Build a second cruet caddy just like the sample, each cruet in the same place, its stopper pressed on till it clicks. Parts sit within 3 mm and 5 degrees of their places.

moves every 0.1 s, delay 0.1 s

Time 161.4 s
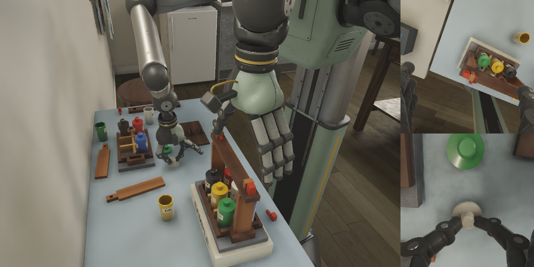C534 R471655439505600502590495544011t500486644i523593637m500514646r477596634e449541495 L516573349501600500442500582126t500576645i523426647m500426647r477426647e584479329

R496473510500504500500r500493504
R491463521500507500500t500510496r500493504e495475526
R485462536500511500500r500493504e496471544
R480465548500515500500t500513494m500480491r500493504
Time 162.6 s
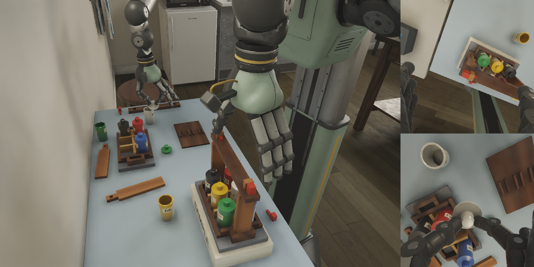C534 R446622497505600498598494480011t500485645i523588641m500514646r477577645e466522560 L516573350501600500442500582126t500576645i523426647m500426647r477426647e584479329

R481505543500512500500i500499501
R489515528501507500500t500511496i500496502m500482493r500501500
R496517512501503500500
R499513502t500510496i500498501m500484493
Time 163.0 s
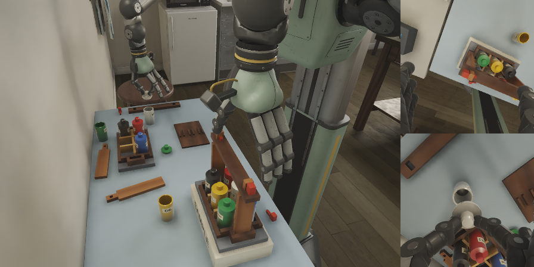C534 R440626510506600498595493468012t500485645i523585642m500514646r477577646e472524566 L516573350501600500442500582126t500576645i523426647m500426647r477426647e584479329

R502507500i500498501
R502501500i500497501
Ri500498501
Ri500498501
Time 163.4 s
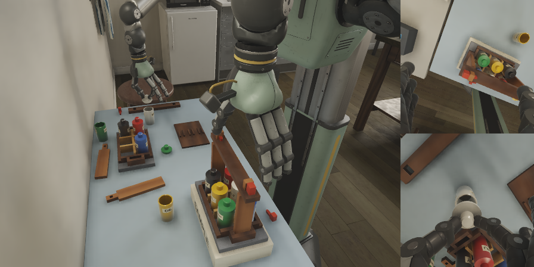C534 R440629510506600498595494468012t500485645i523581644m500514646r477578645e472525566 L516573350501600500442500582126t500576645i523426647m500426647r477426647e584479329

R501498498i500497501
R499495491501500501500
R497492484502500501500
R496491479503500500500
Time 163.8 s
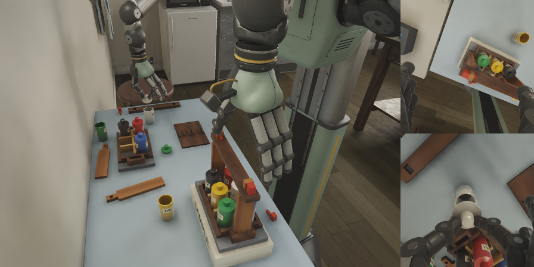C534 R439627507505600499595495468012t500485645i523578645m500514646r477578645e469524564 L516573350501600500442501582126t500576645i523426647m500426647r477426647e584479329

R496494478503500500500
R498502486502500500500
R501509496e493499491
R502507501
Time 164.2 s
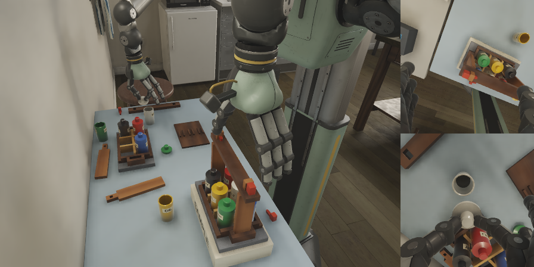C534 R437627501505600502595496468012t500485645i523578645m500514646r477578645e464523557 L516573349501600500442500582126t500576645i523426647m500426647r477426647e584479329

hold
hold
hold
R503495506
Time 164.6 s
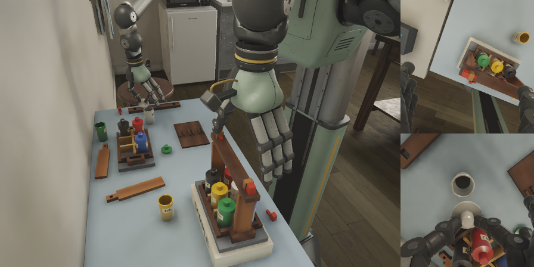C534 R438629501505600502595496468012t500485645i523578645m500514646r477578645e464523557 L516573350501600500442500582126t500576645i523426647m500426647r477426647e584479329

R505492514
R507492519
R507495520500500501500
R505502513
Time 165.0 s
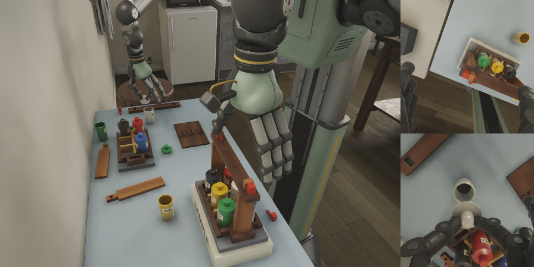C534 R439626507505600502595496468012t500485645i523578645m500514646r477578645e469523564 L516573350501600500442500582126t500576645i523426647m500426647r477426647e584479329

R502508505
R501507500
hold
hold
